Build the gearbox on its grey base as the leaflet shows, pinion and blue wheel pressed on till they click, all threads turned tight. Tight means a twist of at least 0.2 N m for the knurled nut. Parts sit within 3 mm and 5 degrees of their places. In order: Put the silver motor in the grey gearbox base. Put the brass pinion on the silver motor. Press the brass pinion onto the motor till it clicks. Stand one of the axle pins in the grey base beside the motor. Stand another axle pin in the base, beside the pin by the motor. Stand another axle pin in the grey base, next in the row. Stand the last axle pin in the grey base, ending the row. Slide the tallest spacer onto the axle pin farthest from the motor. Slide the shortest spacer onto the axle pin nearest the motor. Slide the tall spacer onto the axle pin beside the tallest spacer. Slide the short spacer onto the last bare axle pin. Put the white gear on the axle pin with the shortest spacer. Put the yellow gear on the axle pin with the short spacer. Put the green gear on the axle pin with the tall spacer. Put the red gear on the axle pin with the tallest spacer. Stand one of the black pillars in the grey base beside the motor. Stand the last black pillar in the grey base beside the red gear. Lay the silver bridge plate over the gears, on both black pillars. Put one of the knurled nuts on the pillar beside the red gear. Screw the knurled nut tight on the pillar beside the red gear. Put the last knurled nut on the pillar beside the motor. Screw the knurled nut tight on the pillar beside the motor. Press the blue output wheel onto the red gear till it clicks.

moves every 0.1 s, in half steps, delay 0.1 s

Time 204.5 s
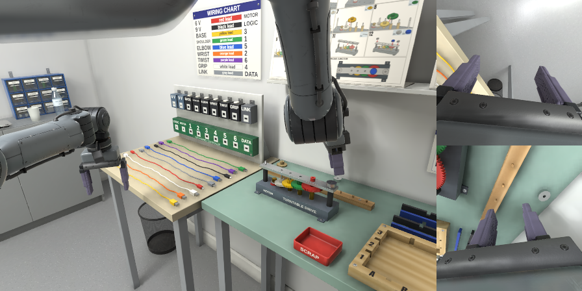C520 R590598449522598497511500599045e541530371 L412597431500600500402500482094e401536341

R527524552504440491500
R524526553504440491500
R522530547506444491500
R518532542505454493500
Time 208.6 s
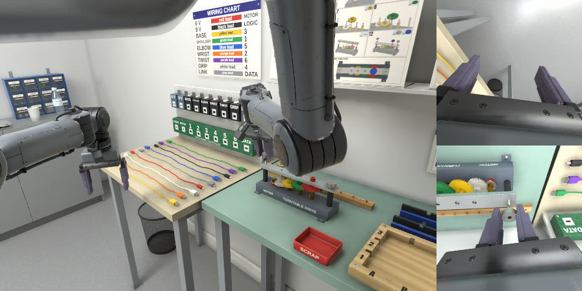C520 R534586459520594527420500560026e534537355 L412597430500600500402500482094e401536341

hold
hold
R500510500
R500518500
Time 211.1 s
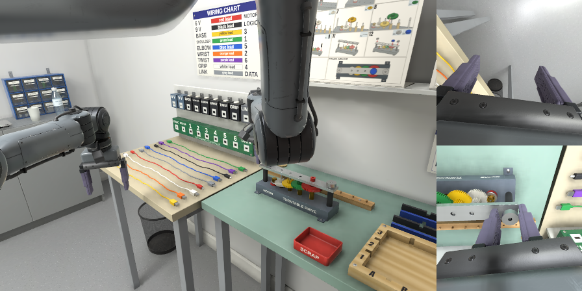C520 R534594459508599510420500560033e525536363 L412597430500600500402500482094e401536341

R499502502486456509500
R500500500495418502500
R501500498500402500500
R501500498500398500500
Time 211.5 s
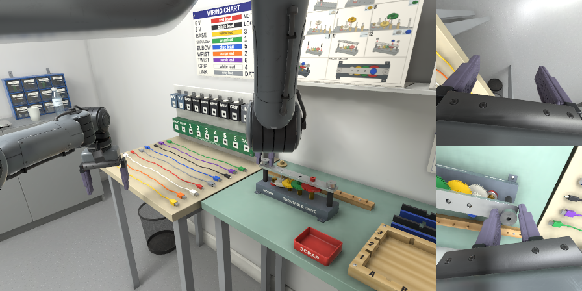C520 R534594460500600500405500531033e523534370 L412597431500600500402500482094e401536341

R500500500500398500500
R500500500500398500500
R502500501500398500500
R502500501500398500500
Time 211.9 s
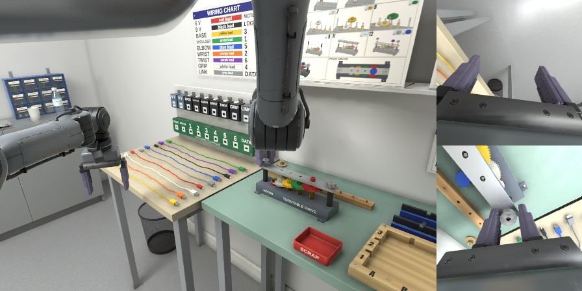C520 R533594459500600500411500454033e524533371 L412597430500600500402500482094e401536341

R500500500500398500500e519488523
R500500500499398502500
R502500501499398502500
R499500502500400500500
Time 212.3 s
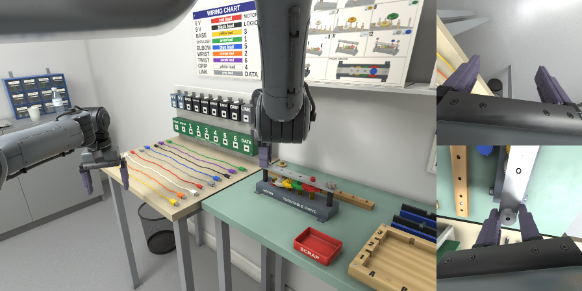C520 R534594459500600500470500405033e528531375 L412597430500600500402500482094e401536341

R500500500500400500500
R500498500500398500500e526482521
R500500500499398502500e515490512
R498500499499406502500e506496507
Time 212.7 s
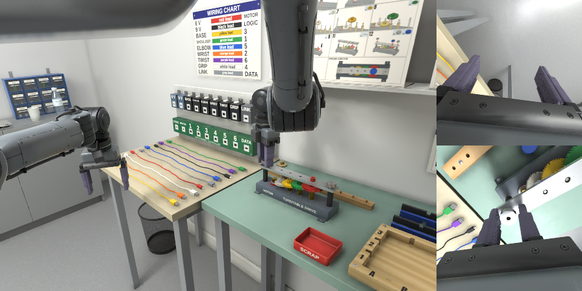C520 R534594459500600500546500411033e534527380 L412597431500600500402500482094e401536341

R498500499500442500500
R500500500500480500500
hold
hold
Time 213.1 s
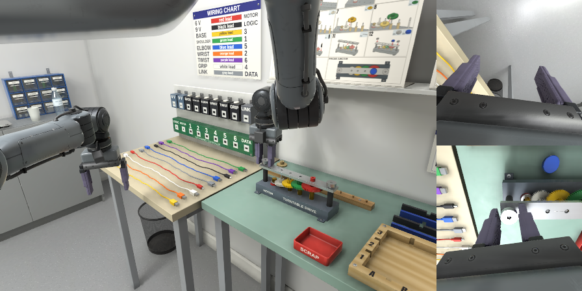C520 R534594459500600500580500441033e536527381 L412597430500600500402500482094e401537341

R500500500500502500468
hold
hold
hold
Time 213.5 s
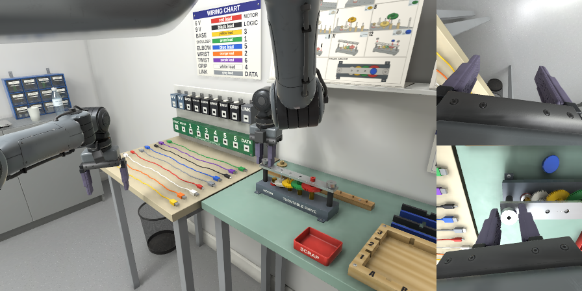C520 R534594460500600500580500440026e536527381 L412597430500600500402500482094e401537341

R500500500500506500500
R500500500500544500500
R500500500500584500500
R500500500500600500500
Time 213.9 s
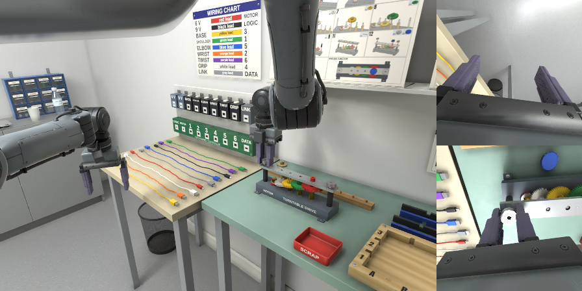C520 R534594460500600500571500429025e534527380 L412597430500600500402500482094e401537341

R501500498500604500500
R501500498500606500500
R501500498500606500500
R501500498499604502500
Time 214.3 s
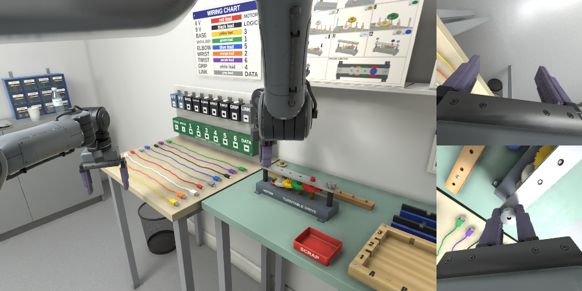C520 R534594460500600501500501400025e529531375 L411597431500600500402500482094e401537341

R501500498499604502500
R501500498498604499500
R499500497498604499500
R499500497500606500500
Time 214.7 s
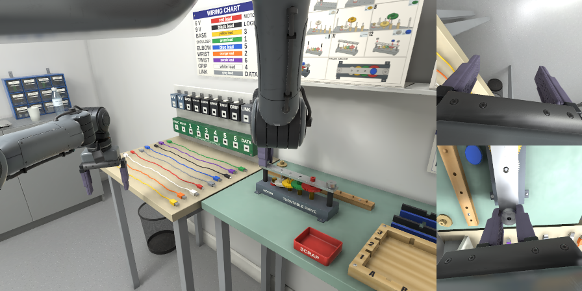C520 R534594460500600500429500430024e525533372 L412597430500600500402500482094e401537341

R499500497500606500500
R499500497499604502500
R499500497499604502500
R499500497500604500500
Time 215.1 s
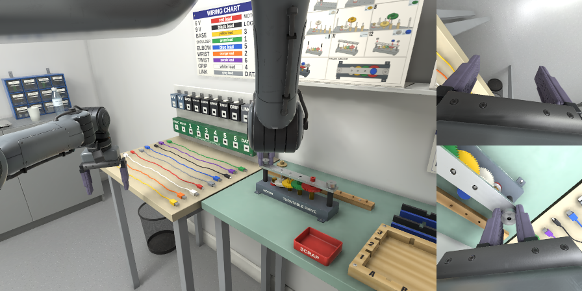C520 R534594460500600500401500512024e523534370 L412597431500600500402500482094e401537341

R499500497500604500500
R499500497499604502500
R499500497499604502500
R499500497500604500500
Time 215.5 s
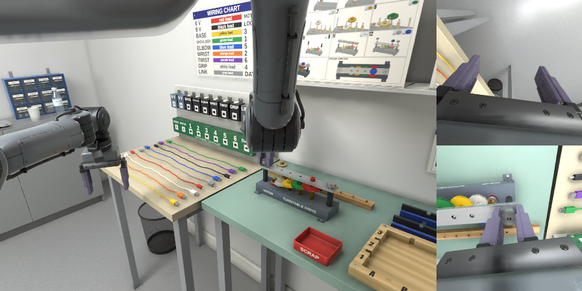C520 R534594460500600500431500573024e522534370 L412597431500600500402500482094e401537341

R501500498500606500500
R501500498500606500500
R501500498500604500500
R499500497500604500500
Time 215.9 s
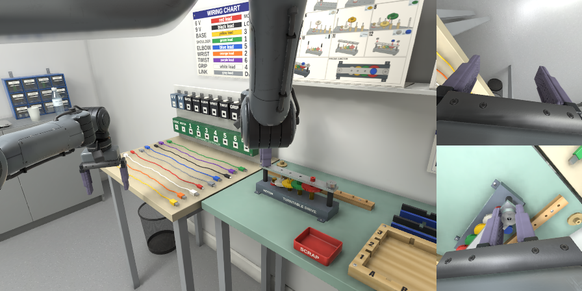C520 R534594460500600500505500600024e520533373 L411597431500600500402500482094e401537341

R499500497500604500500
R499500497499604502500
R499500497499604502500
R499498497500604500500
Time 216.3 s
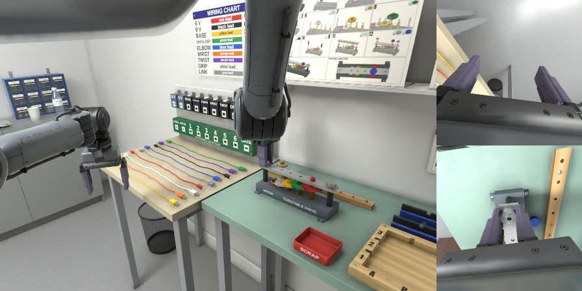C520 R534594460500600500581500559024e516529380 L412597431500600500402500482094e401537341

R499498497500604500500e480484524
R499498497500604500500e491492512
R499498497500604500500e498496506
R499498497499604502500e499498504
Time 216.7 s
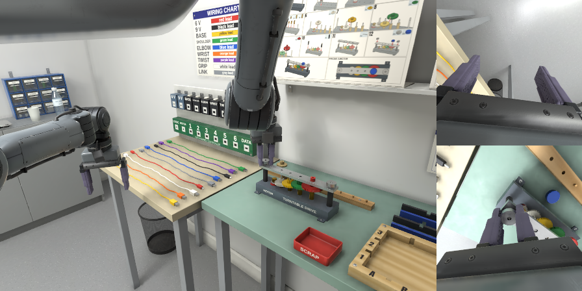C520 R534594460500600500600500493024e513527383 L412597431500600500402500482094e401537341

R499498497499596502510
R499498497500560500509
Re499498502
hold
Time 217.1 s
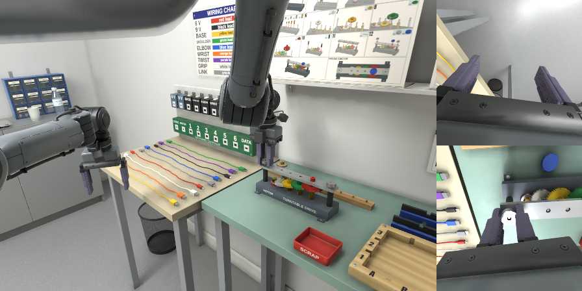C520 R534594460500600501575500434024e510525386 L412597431500600500402500482094e401537341

hold
R500500500500500500500
R502500501500492500500
R500500500500454500500
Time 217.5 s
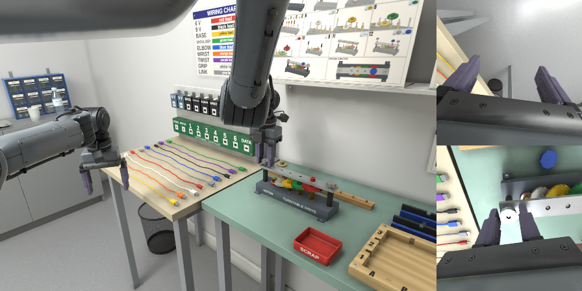C520 R534594459500600500574500433033e511526385 L412597430500600500402500482094e401536341

R502500501500412500500
R500500500500394500500
R500500500500392500500
R498500499500392500500
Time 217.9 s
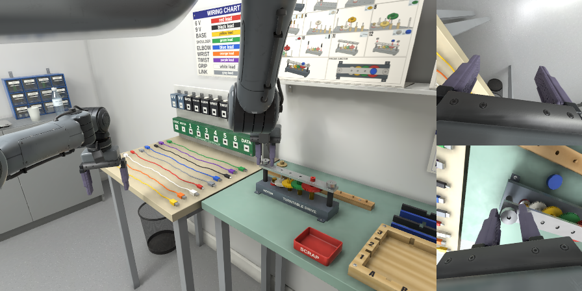C520 R534594460500600500598500482033e515529381 L412597430500600500402500482094e401537341

R500500500500392500500
R500500500499392502500
R500500500501392503500
R502500501502394501500
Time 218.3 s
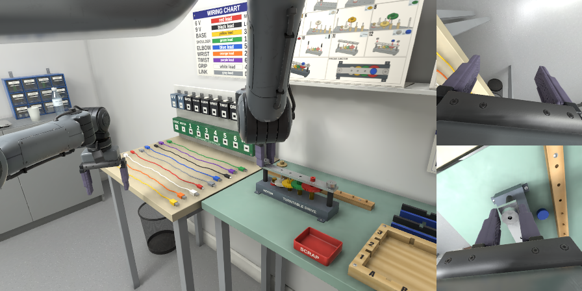C520 R534594459500600499579500561033e519532375 L412597430500600500402500482094e401537341

R500500500500394500500
R500500500500392500500
R500500500501392503500
R500500500499392502500
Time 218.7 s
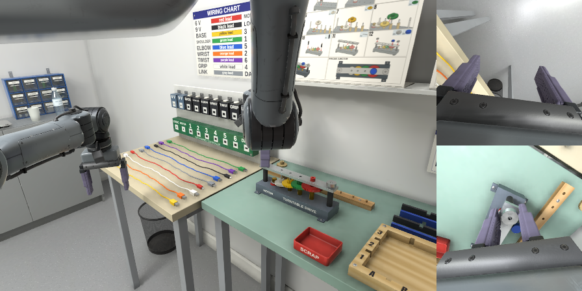C520 R534594460501600500508500600033e521534371 L412597430500600500402500482094e401537341

R500500500500392500500
R500500500502394501500
R500500500499394502500
R500500500500392500500
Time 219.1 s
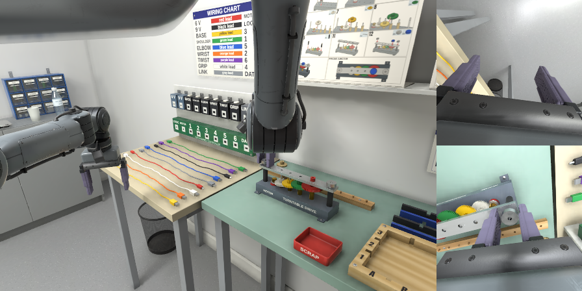C520 R534594459500600500432500574033e522534369 L412597431500600500402500482094e401537341

R499498502500392500500
R500500500500392500500
R500500500499392502500e513492516
R500500500499392502500
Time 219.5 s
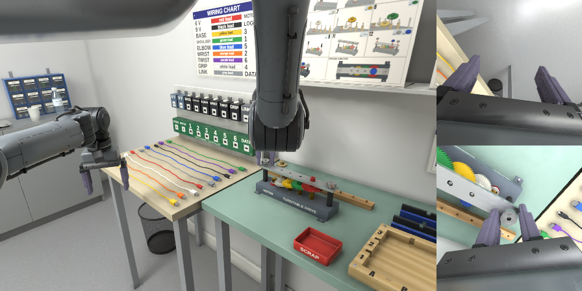C520 R534594459500600500400500499033e524534370 L412597430500600500402500482094e401537341

R502500501500392500500
R500500500500394500500
R498500499499392502500
R499500502499392502500
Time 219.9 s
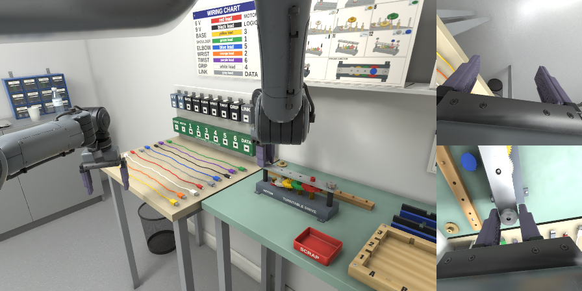C520 R534594459500600500433500426033e528532374 L412597430500600500402500482094e401536341

R502500501500392500500
R502500501500392500500
R500500500500394500500e523486518
R500498500499394502500e508494507
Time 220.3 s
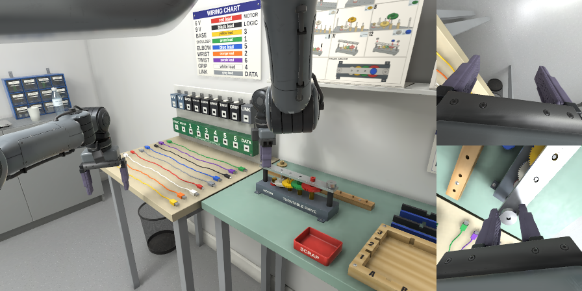C520 R534594459500600500510500401033e534528380 L412597430500600500402500482094e401536341

R498500499499392502500e501498503
R498500499500392500500e500500500
R500500500500392500500e498502499
R500500500500392500500e498502499
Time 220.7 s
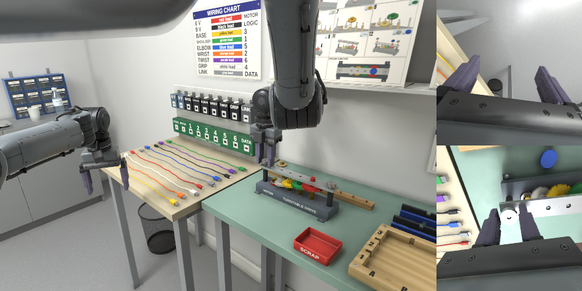C520 R534594459500600500580500440033e535527381 L412597430500600500402500482094e401536341

R500500500500400500500e504498501
R501500498500436500500
hold
hold
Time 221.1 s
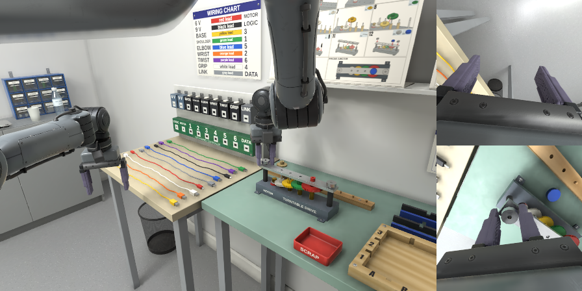C520 R534594459500600500600500504033e536526381 L412597430500600500402500482094e401536341

hold
R499500502500500500467
hold
R500500500
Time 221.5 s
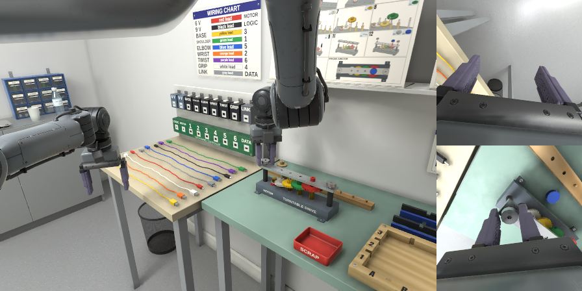C520 R534594460500600500600500505033e536526382 L412597430500600500402500482094e401536341

hold
hold
hold
R500500500500526500500
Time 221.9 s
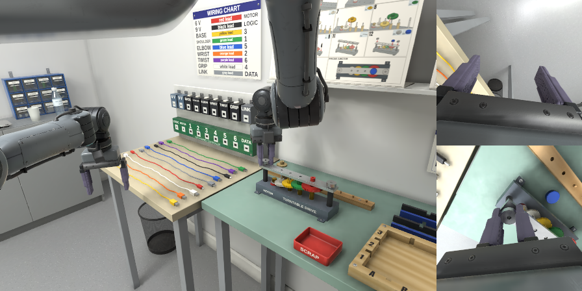C520 R534594460500600500600500505024e536526381 L412597431500600500402500482094e401536341

R500500500500570500500e473518481
R500500500500598500500
R500500500500608500500
R500500500500610500500
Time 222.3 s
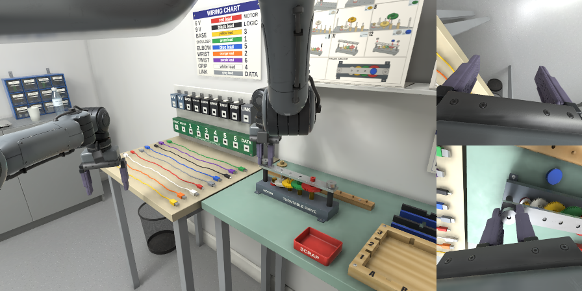C520 R534594460500600500588500453024e531529378 L411597430500600500402500482094e401537341

R500500500500610500500
R500500500500610500500
R501500498500610500500
R501500498500608500500
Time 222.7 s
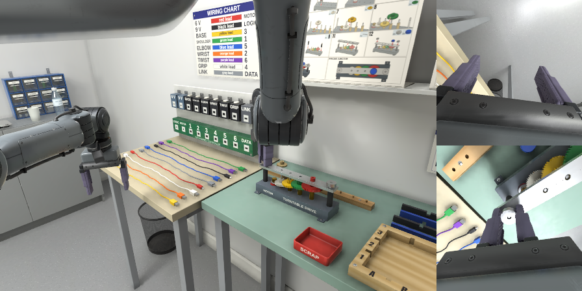C520 R534594460500600500524500403024e527532374 L412597430500600500402500482094e401537341

R501500498500608500500
R501500498500610500500
R501500498500610500500
R501500498500610500500
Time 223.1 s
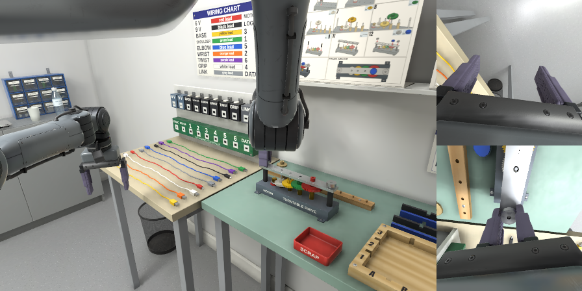C520 R534594460500600500436500423024e523534370 L412597431500600500402500482094e401537341

R501500496500610500500
R500500496500610500500
R500500496500608500500
R500500496499608502500
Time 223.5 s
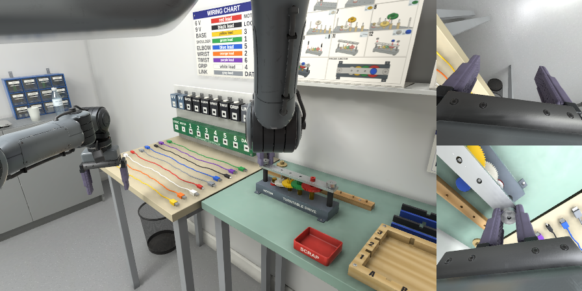C520 R534594460500600500401500485024e522534370 L412597431500600500402500482094e401537341

R500500496499610502500
R500500496499610502500
R500500496499610502500
R499500497499610502500
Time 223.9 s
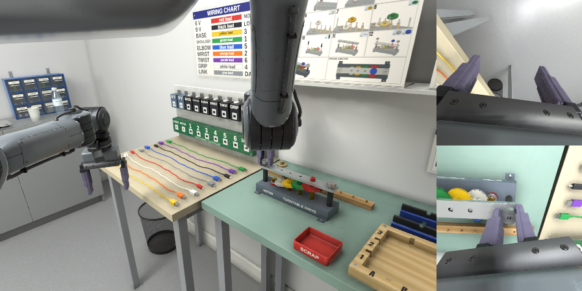C520 R534594460500600501422500563024e521534371 L412597431500600500402500482094e401537341

R497500497499610502500e487488527
R497500497499610502500
R497500497499608502500
R499500497499608502500
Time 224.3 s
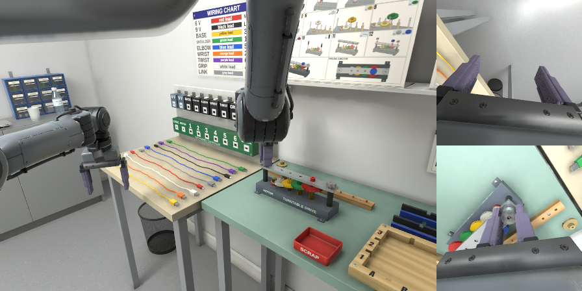C520 R534594460500600500504500600024e517531378 L412597431500600500402500482094e401537341

R499500497499610502500
R499500497500610500500
R498500499500610500500e485488516
R498500499499610502500e499498502
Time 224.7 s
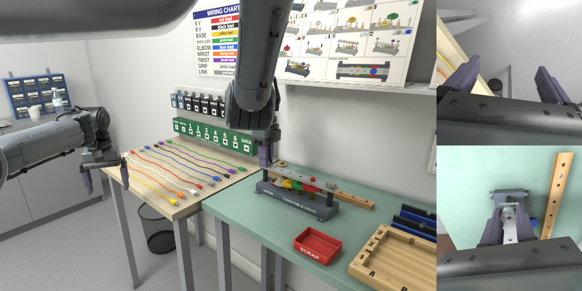C520 R534594460500600500570500572024e513527383 L412597431500600500402500482094e401537341

R498498499500610500500e503500499
R498498499500610500500e503502497
R498498499500608500500e499498502
R498498499500608500500e499496504
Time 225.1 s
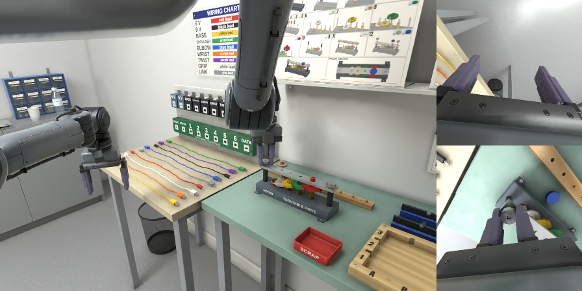C520 R534594460500600500599500486024e513527383 L412597431500600500402500482094e401536341

R500498500500608500500e497496507
R500498500500584500510
R500498500500540500509e496496505
R501498498500510500500
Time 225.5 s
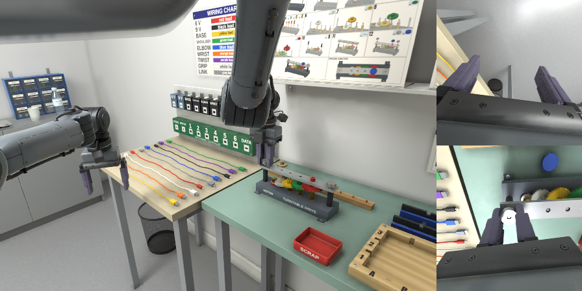C520 R534594460500600500575500434024e511526385 L412597431500600500402500482094e401537341

hold
hold
hold
R499500502500474500500
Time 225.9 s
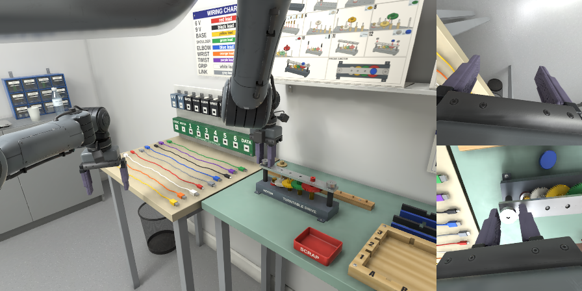C520 R534594459500600500574500433033e512526385 L412597430500600500402500482094e401536341

R499500502500430500500
R500500500500402500500
R501500498499394502500
R500500500499392502500
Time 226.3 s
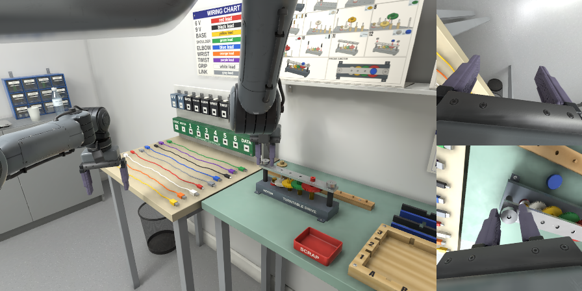C520 R534594459500600500598500482033e515528381 L412597430500600500402500482094e401536341

R500500500502392501500
R500500500502392501500
R500502500500392500500
R502500501500392500500
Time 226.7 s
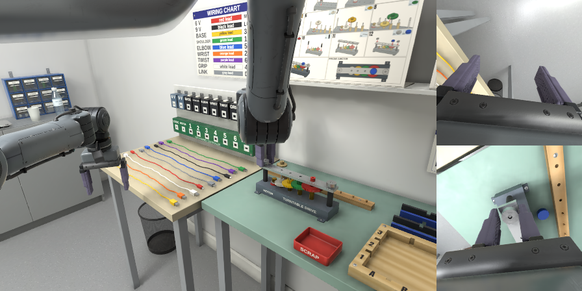C520 R534594459500600500579500561033e519532375 L412597430500600500402500482094e401536341

R500500500501392503500
R500500500501392503500
R500500500500394500500
R500500500500392500500
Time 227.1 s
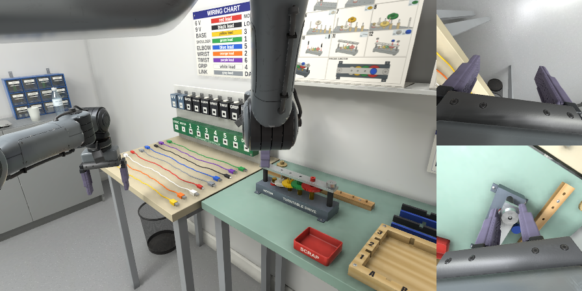C520 R534594459500600500508500600033e521533371 L412597430500600500402500482094e401536341

R500500500500392500500
R500500500500394500500
R500500500499394502500
R500500500499392502500
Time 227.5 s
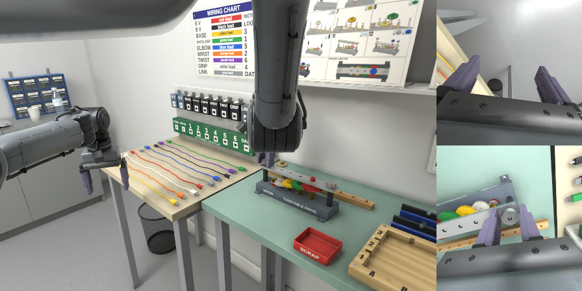C520 R534594459501600500432501574033e523534370 L412597430500600500402500482094e401536341

R500500500501392503500
R500500500502392501500
R500500500500392500500e513492516
R500500500500392500500
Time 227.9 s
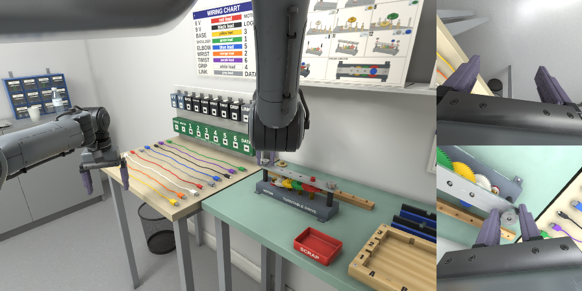C520 R534594459500600500400500499033e524534370 L412597430500600500402500482094e401536341

R501498503500392500500
R500500500500392500500
R500500500499394502500
R500500500499392502500
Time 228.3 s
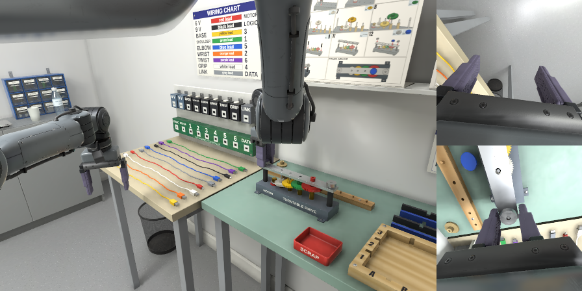C520 R534594459500600500433500426033e528532374 L412597430500600500402500482094e401536341

R499498502500392500500
R500500500500392500500
R500500500500394500500e524484520
R501500498500394500500e513492511
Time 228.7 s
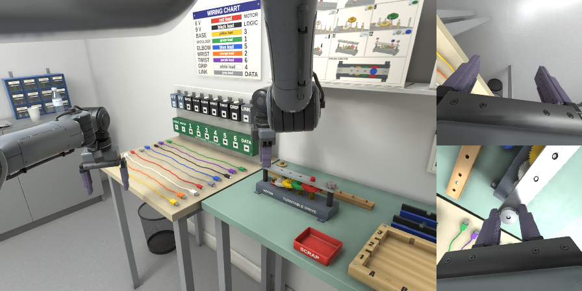C520 R534594459500600500510500401033e534528380 L412597430500600500402500482094e401536341

R500500500500392500500e502496505
R500500500500392500500e497500501
R500500500500392500500e496500499
R500500500500392500500e500500500
